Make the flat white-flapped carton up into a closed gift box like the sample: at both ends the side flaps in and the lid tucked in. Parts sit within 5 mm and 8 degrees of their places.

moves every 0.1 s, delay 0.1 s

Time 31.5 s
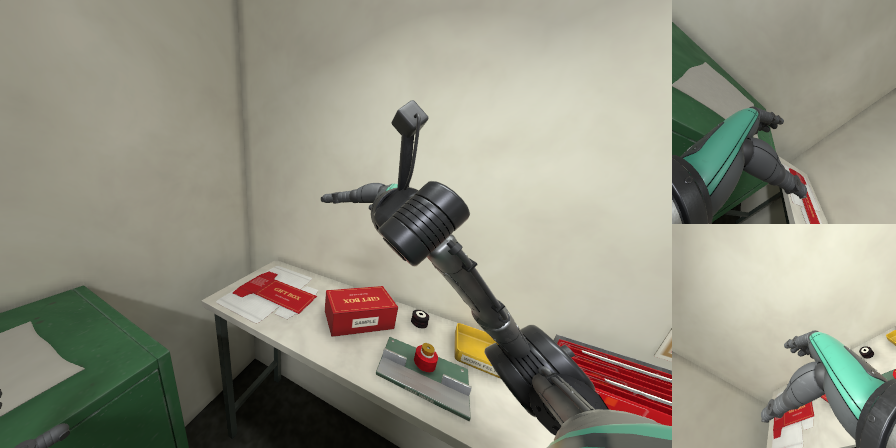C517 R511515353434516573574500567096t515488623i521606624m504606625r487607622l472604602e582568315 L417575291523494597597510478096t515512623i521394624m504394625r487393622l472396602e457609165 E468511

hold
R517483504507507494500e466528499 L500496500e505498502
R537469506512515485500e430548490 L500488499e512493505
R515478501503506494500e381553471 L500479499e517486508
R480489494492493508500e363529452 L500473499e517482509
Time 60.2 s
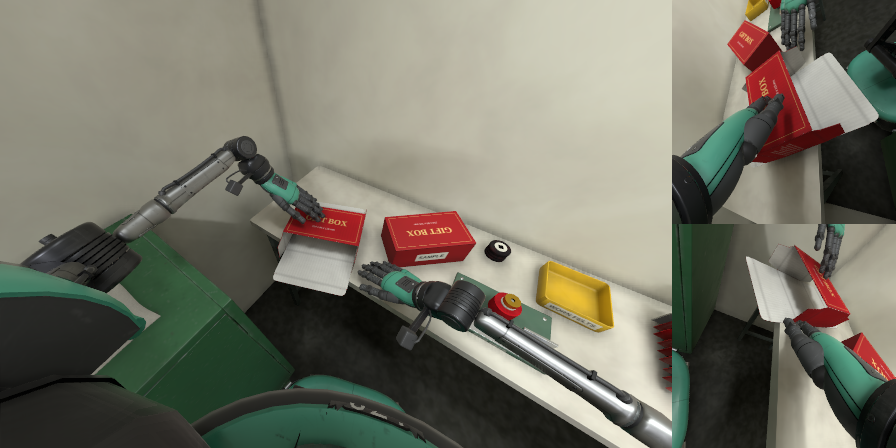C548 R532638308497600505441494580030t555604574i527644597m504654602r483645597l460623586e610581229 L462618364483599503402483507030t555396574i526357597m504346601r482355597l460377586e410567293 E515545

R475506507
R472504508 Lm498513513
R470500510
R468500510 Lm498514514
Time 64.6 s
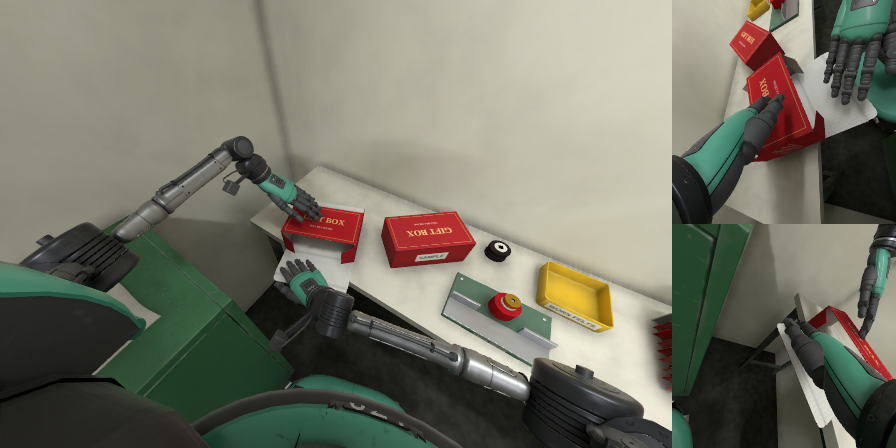C548 R480638310493599510444487582030t555604574i527644597m504653602r483645598l460621587e577590255 L461618364484599503401484506029t555396574i526357597m505347602r482355597l460377586e410567293 E515545

R503506464499497499500 L496507499
R504512457499497499500
R503519465499497499500l500502498 Lm499513513
R502532479e502505487
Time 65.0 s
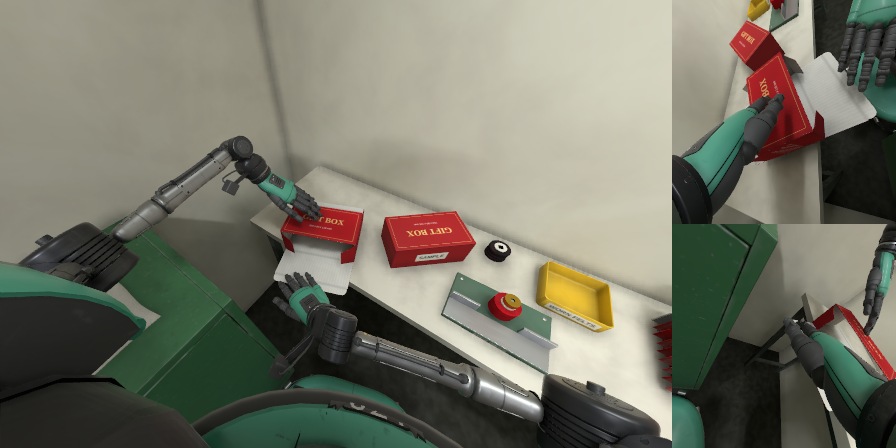C548 R482640299493599510441488580030t555604574i527644597m504653602r483645598l460623585e581592249 L461618364484599503401484506029t555396574i526357597m504347602r482355597l460377586e409567293 E515545

R500541492e496505492
R502540506 Lm500513512
R503530513
R504509518 Lm500513512
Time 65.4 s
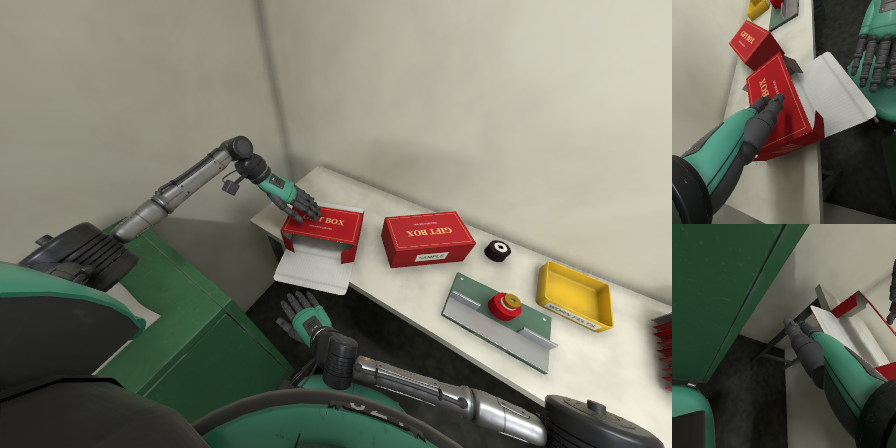C548 R482654294494599509440489579030t555604574i527644597m504653602r483645598l460623585e580594245 L461618364484599503401484506029t555396574i526357597m504347602r482355597l460377586e410567293 E515545

R504490518
R504471517
R504460516 Lm500512511
R506456521l499500500e511486519
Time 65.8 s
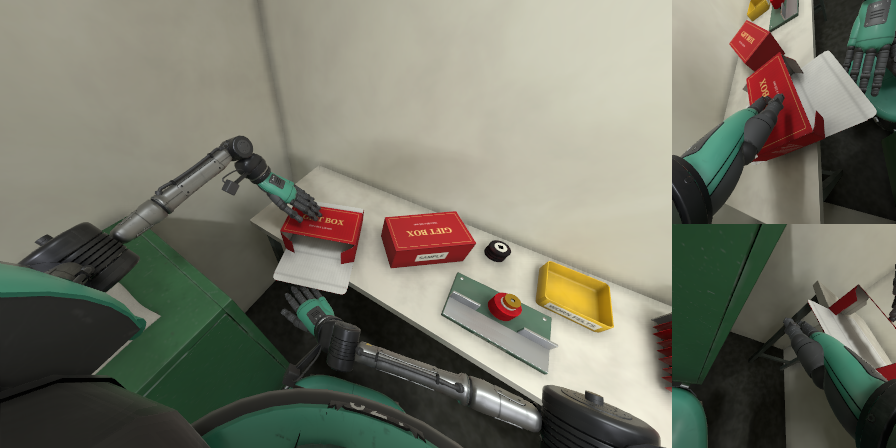C548 R484653300494599509440489579030t555604574i527644597m504653602r483645598l461623585e581593248 L461618364484599503401484506029t555396574i526357597m504347603r482355597l460377586e410567293 E515545

R508459527502500501500l499500499e512484519
R513470530507499504500 Lm500511511
R515482528513497507500
R517493524518496506500l498501497 Lm501512512
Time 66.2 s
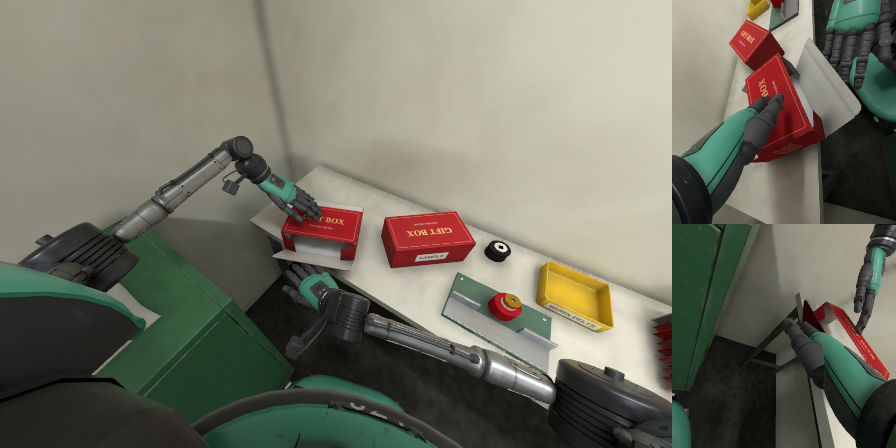C548 R486637309491599513440485578030t555604574i527644597m504653602r483645598l461621588e585588254 L461618364484599503402484506029t555396574i526357597m504347602r482355597l460377586e410567293 E515545

R515497520520496505500
R513500518520498503500l498502496
R511501517519499502500l498503495
R510502516519499502500l498503495
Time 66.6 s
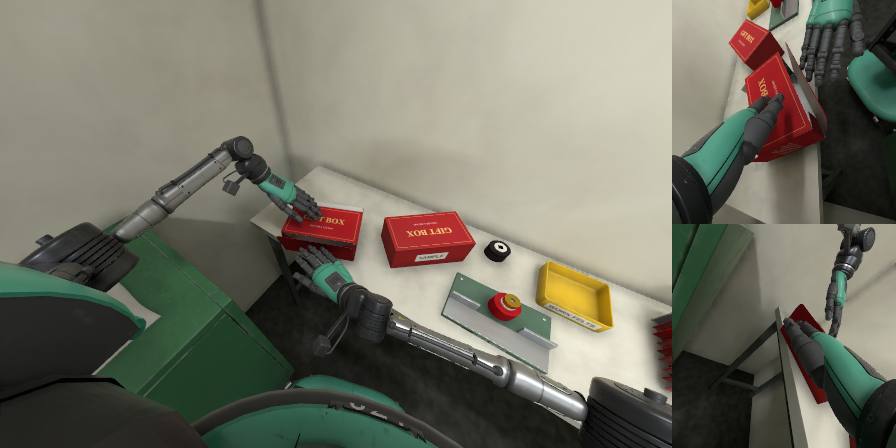C548 R492634319483591537438461568030t555604574i527644597m504653602r483645598l461620589e591588248 L461618364484599503402483506030t555396574i526357597m504346601r482355597l460377586e409567293 E515545

R509501514519499502500l498503494
R506502509512500501500l499504493 Lm502513513
R502501504505500500500l499504492
Rl499505492 Lm502514513
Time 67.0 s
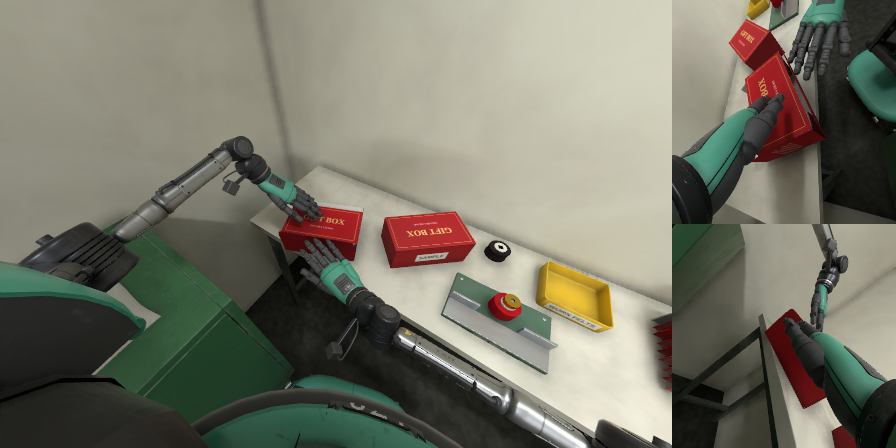C548 R495634325480580557439445556030t555604574i527644597m504653602r483645598l460622587e589594237 L461618364484599503402484506030t555396574i526357597m504346601r482355597l460377586e410567293 E515545

R499500501l499504492
Rr499500500l500500499e501499503
Rl501499503
Rl501498505
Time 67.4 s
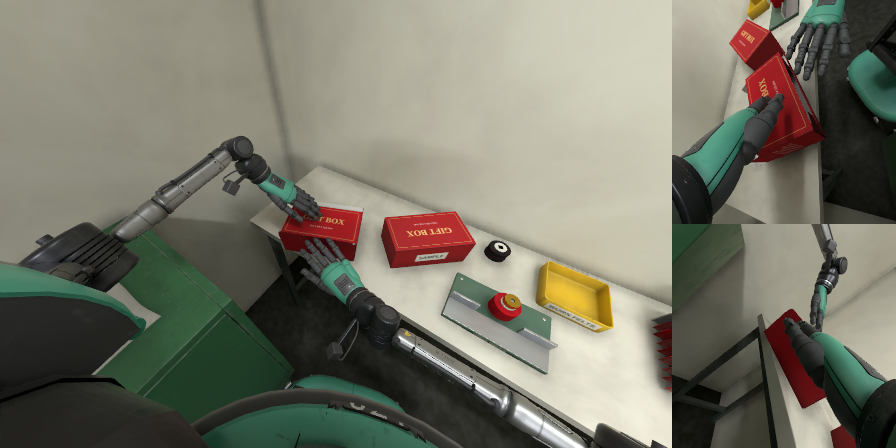C548 R495634326480579558439444556030t555604574i527644597m504653602r483645598l459627578e589594237 L461618364484599503401484506029t555396574i526357597m504347602r482355597l460377586e410567293 E515545

hold
R502499503l501497504
R505496507500499500500r499501499l500499501
R508495511500498500500l500499501 Lm502512512
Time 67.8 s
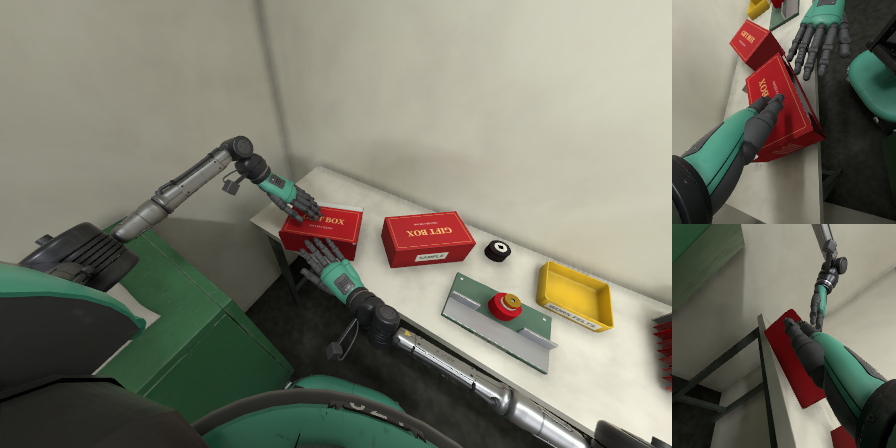C548 R496634326480579557439444556030t555604574i527644597m504653602r483644598l460625583e589593238 L461618364484599503401484506029t555396574i526357597m504347602r482355597l460377586e410567293 E515545

R508495513500498500500l500499501
R507498513r499500500l500499501
R504500513
R503503513499500500500
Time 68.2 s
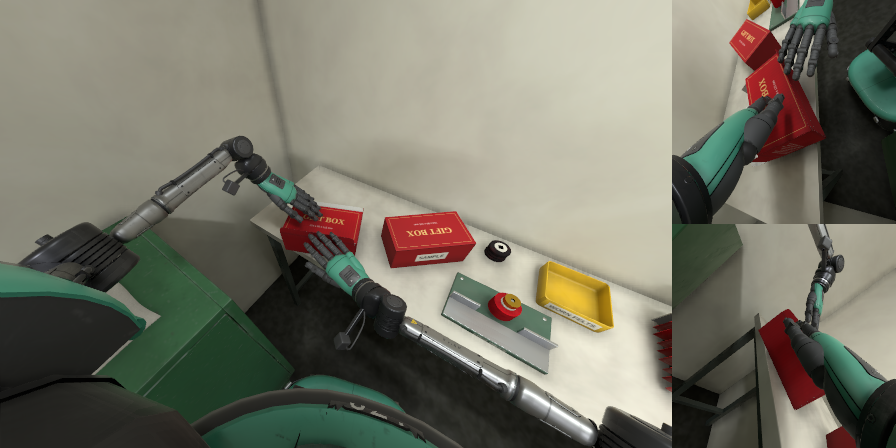C548 R498632330479579557437444554030t555604574i527644597m504653602r483646596l460623585e591591241 L461618364484599503401484506030t555396574i526357597m504346602r482355597l460377586e409567293 E515545

R502504511r499498502
R502505509
R502505507r500498502
R501505506r500498503
